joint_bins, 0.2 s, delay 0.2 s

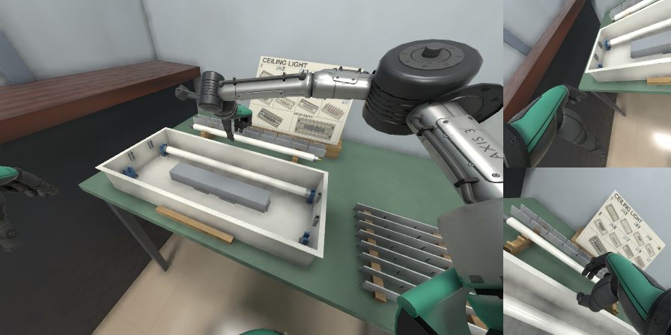R joints 120 25 -113 84 61 -85 101, 655 -155 147, 15 -13 -98, 75 -63 20, 35, tips 15 22 124, 24 71 125, 6 73 125, -10 40 66, -21 39 60. L joints 29 45 3 132 45 -105 27, 460 285 141, 0 0 -100, -100 0 0, 96, tips 15 12 123, 21 -106 124, 4 -106 125, -13 -107 122, -28 -104 102. Torso joints 199. Base. Head -19 31. Camera 164 -29 434, 70 -28 -65, -32 -95 6

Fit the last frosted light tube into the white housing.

118 127 125 109 120 142 122 93 128 128 128 128 128 128 128 128 128 128 128 128 128 128 128 127 128 128 128 127 129 128 255 128 128 128 128 128 128 128 128 128 128 128 128 128 128 128 129 128 128 128 128 128
